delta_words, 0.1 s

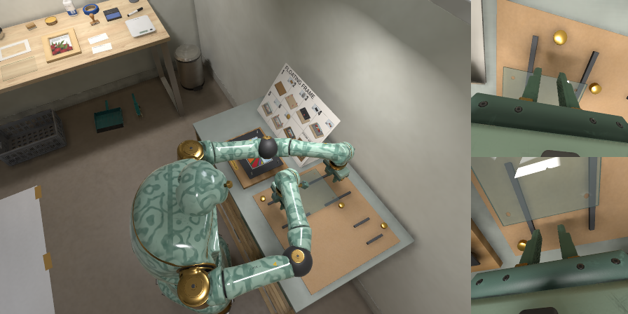R 164 1142 504, -2 100 0, 46 0 -89, 28. L 406 1137 628, 10 99 5, 46 -1 -89, 28. Base. Camera 1201, -2 84 55, 100 2 0

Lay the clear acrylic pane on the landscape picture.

R right 0 L right 0 tipaway 0 B500500500
